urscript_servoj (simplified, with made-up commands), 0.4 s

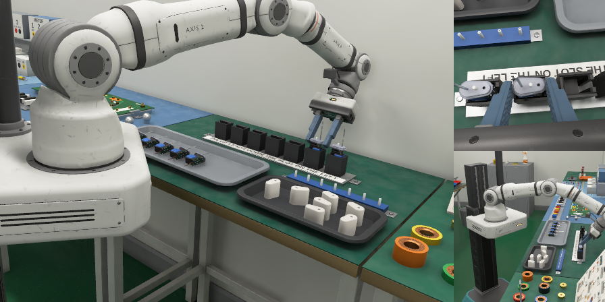R joints -24 72 44 -7 101 170, 621 225 878, -51 -35 -78, -58 82 1, 38. Torso joints 528. Base. Camera 97 -739 1212, 27 90 -33, 96 -26 7
servoj([-0.4223, 1.2614, 0.7714, -0.1140, 1.7701, 2.9587])
rq_move(168)
set_torso([0.528])
set_base([0.000, 0.000, 0.0000])

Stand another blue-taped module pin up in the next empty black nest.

servoj([-0.4222, 1.2441, 0.7775, -0.1144, 1.7805, 2.9574])
rq_move(133)
set_base([0.000, 0.000, 0.0003])
